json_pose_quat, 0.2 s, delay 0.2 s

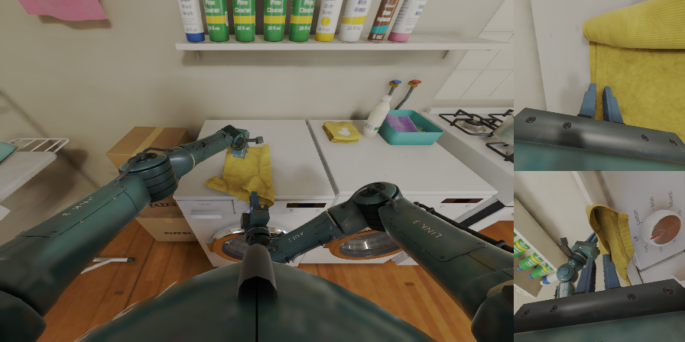R 460 12 883, 99 10 -7, -10 26 -96, 14. L 740 49 875, 64 -18 -75, -72 20 -67, 12. Base. Head 0 45. Camera 111 0 1358, 71 0 -71, 0 -100 0
{"right": {"position": [0.460, 0.012, 0.883], "rotation": [0.563, -0.473, 0.558, -0.384], "gripper": 0.014}, "left": {"position": [0.740, 0.049, 0.875], "rotation": [0.216, -0.566, 0.743, -0.284], "gripper": 0.012}, "base": [0.000, 0.000, 0.000], "head": [0.000, 0.784]}

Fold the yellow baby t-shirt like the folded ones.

{"right": {"position": [0.459, 0.010, 0.904], "rotation": [0.581, -0.435, 0.597, -0.342]}, "left": {"position": [0.736, 0.051, 0.890]}}
